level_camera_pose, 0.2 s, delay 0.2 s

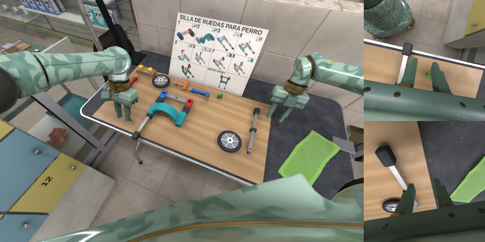R 387 515 347, -14 94 -32, 92 0 -39, 38. L -229 486 333, -14 93 -34, -92 0 38, 28. Base. Head -13 57. Camera 590, 0 84 54, 100 0 0
R597629337486594468592500461038 L443622333486593466408500538028 B500500500 E500500

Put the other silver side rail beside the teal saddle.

R584631336
